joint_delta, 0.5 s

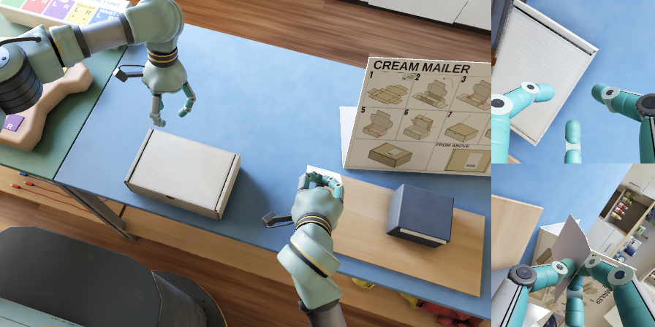R joints 3 46 -1 138 55 -95 63, 478 -350 194, 80 -2 -60, 60 -1 80, 0, tips 0 -5 144, 5 4 145, -4 5 146. L joints 85 2 -94 47 139 -117 -38, 560 26 154, -28 1 -96, 51 85 -14, 46, tips 0 31 146, 27 -16 146, -27 -16 146. Torso joints 347. Base. Camera 166 -278 921, 39 11 -92, 29 -96 1

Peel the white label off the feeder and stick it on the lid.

R614274269522318307585546t500527478i465479463m536477460 L500500500502499501501499t500500500i500500500m500500500 B500500500
